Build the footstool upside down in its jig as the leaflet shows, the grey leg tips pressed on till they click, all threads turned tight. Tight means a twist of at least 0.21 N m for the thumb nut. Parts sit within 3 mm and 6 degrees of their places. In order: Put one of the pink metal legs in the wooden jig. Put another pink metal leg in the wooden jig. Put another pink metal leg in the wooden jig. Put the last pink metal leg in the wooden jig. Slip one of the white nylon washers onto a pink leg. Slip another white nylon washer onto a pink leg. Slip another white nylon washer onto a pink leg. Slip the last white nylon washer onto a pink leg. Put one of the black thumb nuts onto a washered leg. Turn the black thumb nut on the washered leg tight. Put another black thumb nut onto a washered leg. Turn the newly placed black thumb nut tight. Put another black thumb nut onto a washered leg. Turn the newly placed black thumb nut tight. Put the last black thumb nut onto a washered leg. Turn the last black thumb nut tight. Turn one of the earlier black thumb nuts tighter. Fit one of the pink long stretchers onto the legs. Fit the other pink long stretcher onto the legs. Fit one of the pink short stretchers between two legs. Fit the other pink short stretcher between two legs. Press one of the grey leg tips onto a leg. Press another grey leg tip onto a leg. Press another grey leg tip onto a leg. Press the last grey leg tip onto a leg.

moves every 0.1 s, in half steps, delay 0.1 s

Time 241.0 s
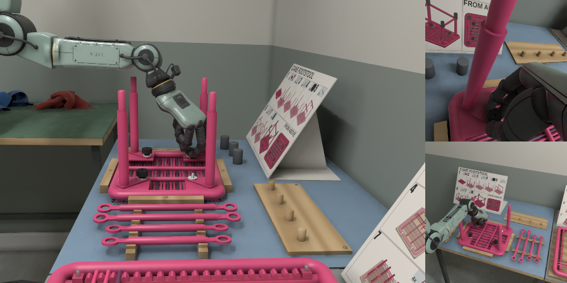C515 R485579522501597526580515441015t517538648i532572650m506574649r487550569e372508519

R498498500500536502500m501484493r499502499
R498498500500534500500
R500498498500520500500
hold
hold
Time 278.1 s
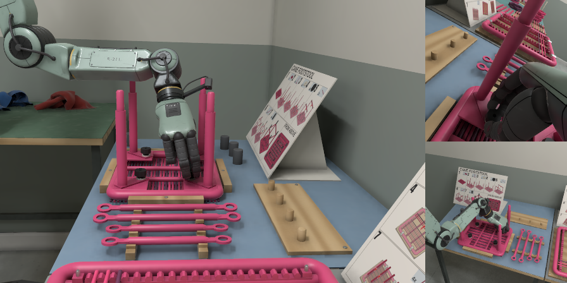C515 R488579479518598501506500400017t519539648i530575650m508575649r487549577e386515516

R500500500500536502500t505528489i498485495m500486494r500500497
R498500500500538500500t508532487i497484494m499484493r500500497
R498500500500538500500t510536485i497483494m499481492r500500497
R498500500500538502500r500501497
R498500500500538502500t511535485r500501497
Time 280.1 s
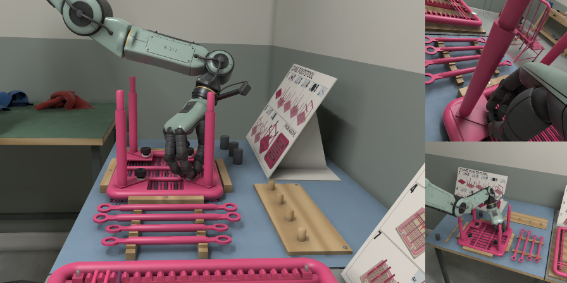C515 R489579479512598486424500435015t514540647i532573650m507576650r486552567e421495515

R496502502500484500500i499501500m500501500
R498502502500476500500t501500500i500501500m500501500
R498500500500468500500t500498500i500503500m500503500
R498500500500464500500t500497499i500503499m500504500
R498500500500462500500i500503499m500502500
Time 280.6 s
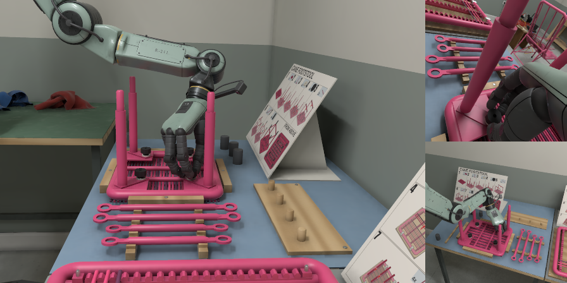C515 R488579479514598489437500422021t514537648i532576650m508578650r486552567e414501516

R498500498500464500500i500501500r500499501
R498500498500464498500t503498501i499501501m500498500r500498506
R500500498500464498500t504499502
R500502498500464498500t505499501r501499506
R500500498500464498500t503500501r501499506
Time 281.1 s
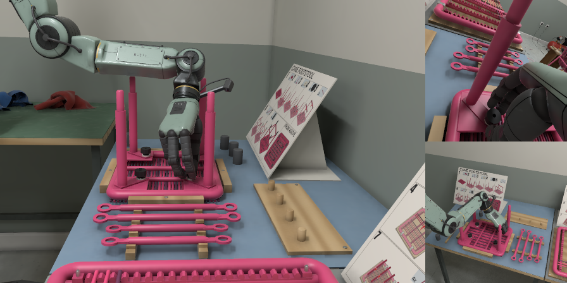C515 R488579479516598494468500405027t516533648i531579650m508579650r486550571e400509516

R498500500498466500500t502500500m501500500r500499506
R498500500498466500500r500499505
R500500500500466498500t501502500i500497500m500498500r500499503
R500500498502474498500t501505500i500494500m500495500
R500500498500484500500m500495500
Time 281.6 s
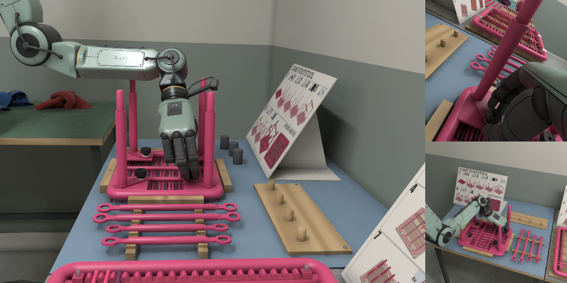C515 R488579479517598500501500400026t519533649i531579650m508578650r487549579e388514516

R500500500500488500500t500504500i499499500m500495500
R500502500500490498500t500506499i499495499m500497499
R500502500500496498500t502520493i498488496m499490495r500500497
R500500502500506500500t503532488i497482494m499485493r500500496
R500500502500520500500t503533487i497482494m499485493
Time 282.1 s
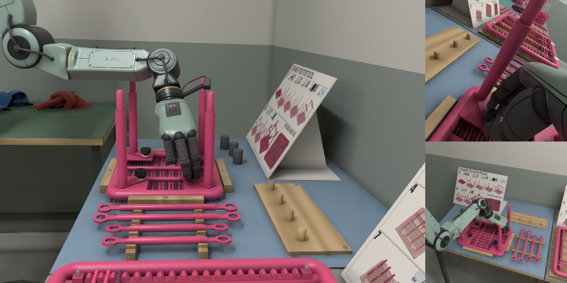C515 R488579479518598502512500401018t520537649i531575650m508574650r487548579e384515515

R500500502500530500500t503529489i497483494m499486494r500500496
R500500502500536500500t506533487i497482493m499484493
R500500502500536502500t508536485i497481493m499482492r500500497
R498500502500536502500m500482491r500501497
R498500502500538500500r500501497
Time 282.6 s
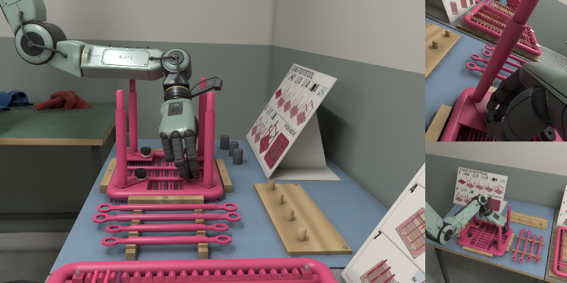C515 R488579479518598497486500401016t514539648i531573650m507575650r487548573e393512516

R498500502500538500500
R498500500500538502500t514535485m498479490r500501497
R498500500502538502500
R498500502502538500500t518535485m497477489r500501498
R496500502500538500500t519534485r500502498
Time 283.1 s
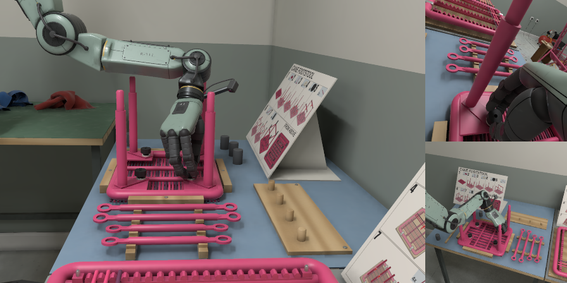C515 R489579479516598491453500412015t510540647i532571650m510578651r487550569e406506516

R496500502500540502500t521534485m496475488
R496500502502540502500
R494500503502536502500
R494500501502524500500
Rt519534486
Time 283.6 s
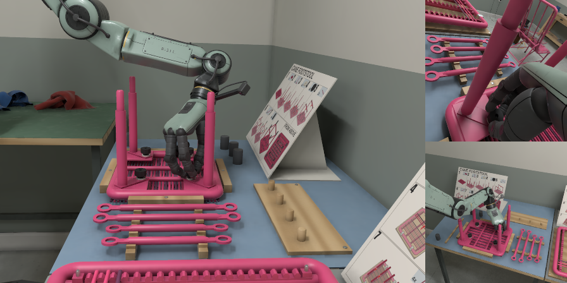C515 R489579479512598486426500432013t513541647i532569649m506577650r487552567e421495515

hold
hold
Rt515526491i497489496m501483493
Rt506509498i499496499m500494498
Rt500499500i500501500m499500500
Rm499500500
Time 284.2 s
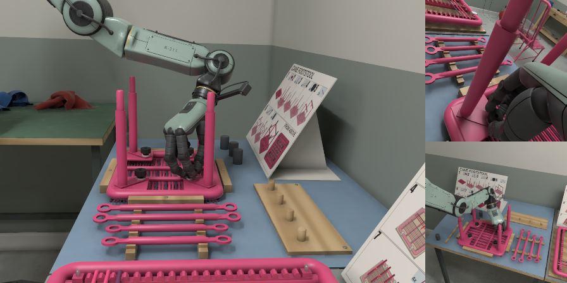C515 R489579479512598486424500435014t513540647i533569649m507577650r487552567e422494515

R494500503t501500500i499502500m500501500
Rt501500500
Rt501498500i499503500m500503500
Rt503493500i500509500m500506500r500498504
Rt506490501i499512500m501507500r500497507
Rt506493501i499512500m502504500r500497509
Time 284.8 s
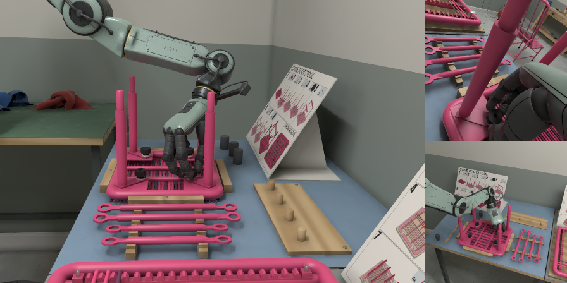C515 R489579479512598486423500436023t513536647i532575650m506581650r487552568e422494514

Rt504497501i498505500r500498507
Ri499500500m501498499r500500505
Rt501501500i500497500r500500503
Ri500498500r500500502
Rm500499500
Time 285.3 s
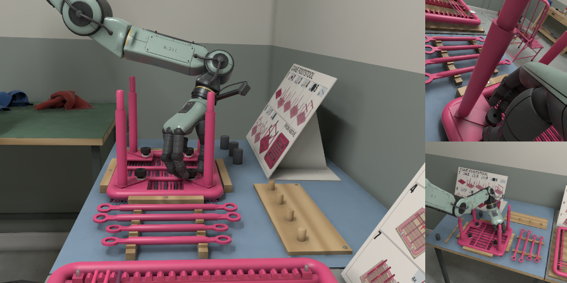C515 R488579479512598487423500436035t519529649i531584650m508583650r487549578e422494515

Rr500500501
hold
R500496500i500499500
R500480500500498500500t501502500m500499500
R500462500500494500500t500500501
R498450500500486502500t500502500i500499500
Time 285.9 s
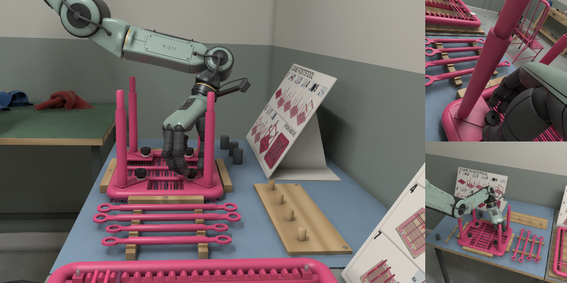C515 R489576479512598487424500435032t519530648i531582650m508582650r487548580e421496515

R494446501500478502500t500499500i500500501
R494442501500474500500i500501500m500501500
R496436499502470500500t500499500
R496430499502466500500
R494426499502466500500
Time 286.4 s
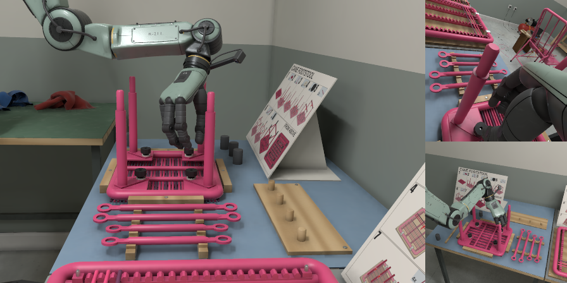C515 R488559479514599491441501419033t519530649i531583650m508582650r487548580e409504516

R496426500500464498500i500499500
R498428500500462500500
R500430500500464500500
R504430500502464500500
R506432501502462502500
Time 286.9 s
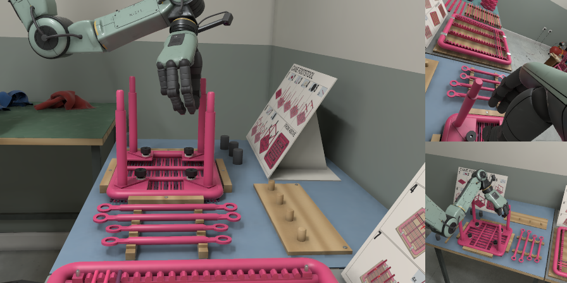C515 R487539480517598498472503404033t519530649i531582650m508583650r487548580e400509516

R512436502500462502500
R519442504498464502500
R527450505498464502500
R535462506498464502500
R541480507496464502500
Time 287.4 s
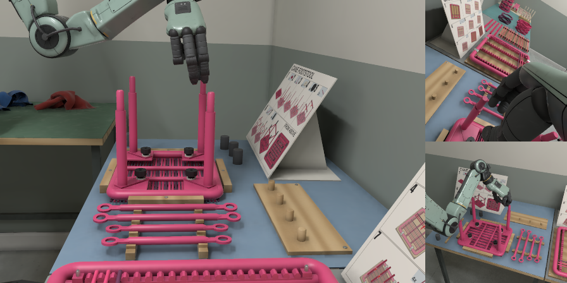C515 R492523481514599503508502400033t519530649i531582650m508583650r487548580e401508515

R545496506497464504500
R543512509497464504500
R541526509495466505500
R535536510497466504500
R529542508497464504500
